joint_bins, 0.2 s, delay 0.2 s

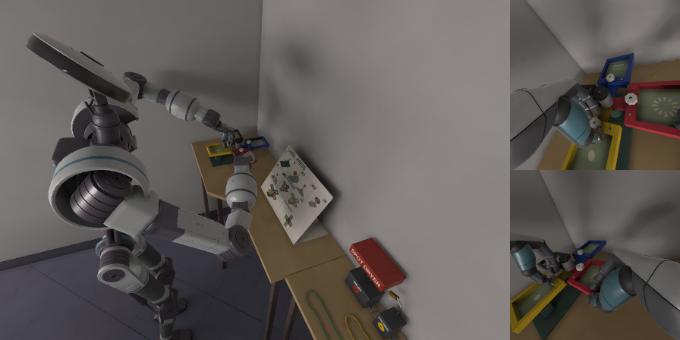R joints 55 8 -69 89 38 -41 69, 592 364 93, -25 70 -67, 94 33 0, 1, tips 24 42 153, 27 70 155, 9 56 78. L joints 85 83 -97 116 38 -66 90, 569 530 116, 0 1 -100, -77 -63 0, 32, tips 22 -32 153, 34 -83 155, 10 -85 155. Torso joints 554. Base. Camera 200 -827 1019, 30 72 -62, 93 -36 3

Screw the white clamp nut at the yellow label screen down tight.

128 128 128 128 128 128 128 0 128 128 128 128 128 128 128 128 128 130 130 132 130 132 124 124 58 127 136 130 129 124 129 128 125 130 128 128 128 128
